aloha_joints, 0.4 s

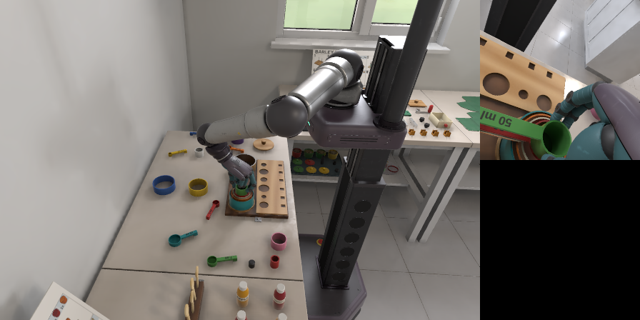R joints -56 93 -58 95 -99 -92 -22, 365 105 98, 0 -1 -100, -96 26 0, 36, tips 15 21 124, 25 71 126, 7 72 125, -11 42 56, -22 41 51. Torso joints 890. Base. Camera 348 966 845, 2 -81 -59, -100 -4 2
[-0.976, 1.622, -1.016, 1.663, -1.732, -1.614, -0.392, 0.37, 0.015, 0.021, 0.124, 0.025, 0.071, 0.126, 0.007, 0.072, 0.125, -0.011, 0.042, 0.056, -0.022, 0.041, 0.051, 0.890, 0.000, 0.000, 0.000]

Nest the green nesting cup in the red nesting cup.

[-0.974, 1.629, -1.010, 1.660, -1.724, -1.604, -0.399, 0.22, 0.016, 0.038, 0.120, 0.023, 0.061, 0.124, 0.006, 0.064, 0.123, -0.011, 0.043, 0.056, -0.021, 0.041, 0.052, 0.890, 0.000, 0.000, 0.000]
